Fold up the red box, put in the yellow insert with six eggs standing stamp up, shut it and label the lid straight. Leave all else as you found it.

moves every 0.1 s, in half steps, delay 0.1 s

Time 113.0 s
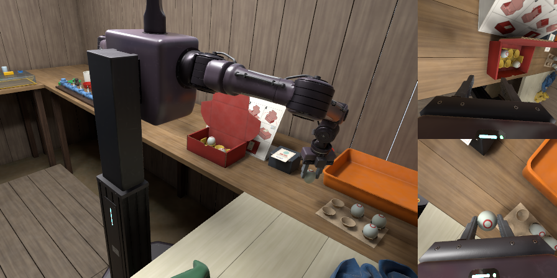C527 R601649472500598519600499501044e559551403 L471632601538587467565450443060e380555590

R411494594
R413494592e531508545
R411494592e535508556
R411492592e537510569
R411494592
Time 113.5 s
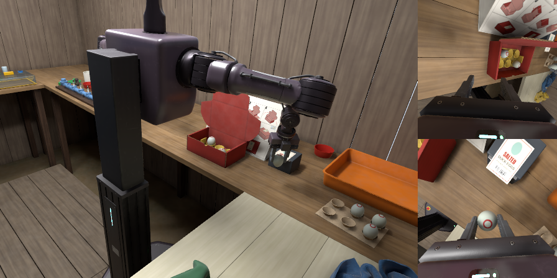C527 R577647498500598519600499501044e566553413 L471632601538587467565450443060e380555590

R411494592
R409494591
R410494589e523514613
R410494589e516510620
R408494587
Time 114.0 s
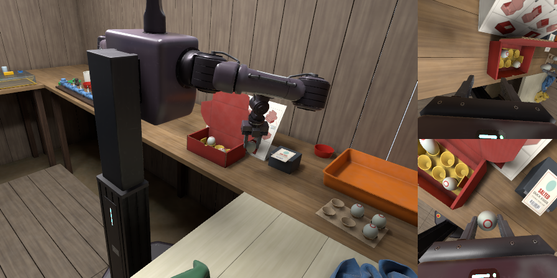C527 R552646524500598519600500501044e574558439 L471632601538587467565450443060e379555589

R407498585
R403498582
R403498582
R402498580e455498626
R402500580e446482623
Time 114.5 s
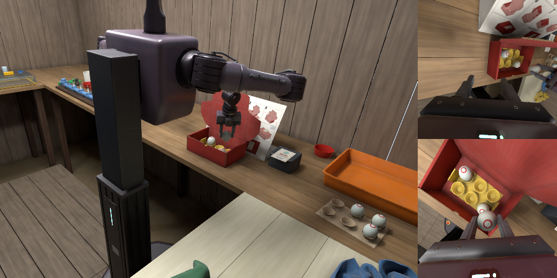C527 R525646547500598519600500501044e570563474 L471632601538587467565450443060e379555589

R406504580e433492613
R411514575e429512594
R438554554e437534565
R469592530
R493590513
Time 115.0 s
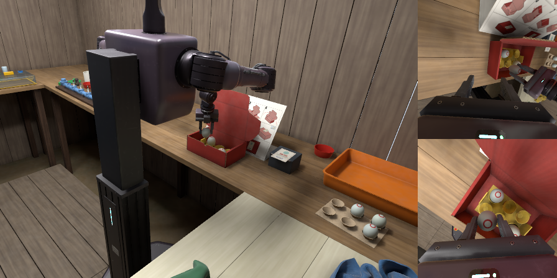C527 R502655567500598518600499501044e552564502 L470632601538587467565450443060e379555589

R504570501
R505548495
R501528496
R501512496
R500504498
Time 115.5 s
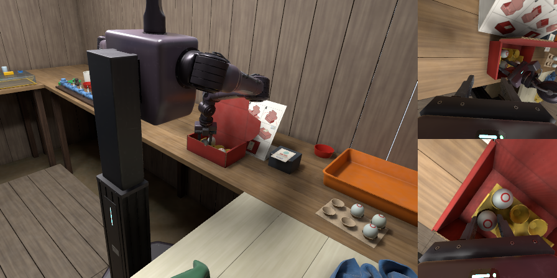C527 R502670568500598519600500501044e548573503 L471632601538587467565450443060e379555589

hold
R501500496
hold
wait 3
R501498496
R503498495
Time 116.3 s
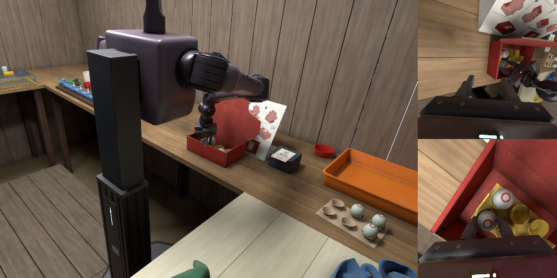C527 R502671568500598519600500501044e547574502 L470632601538587467565450443060e379556589

hold
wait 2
R501498496500500500510
R500498498500500500509
hold
hold
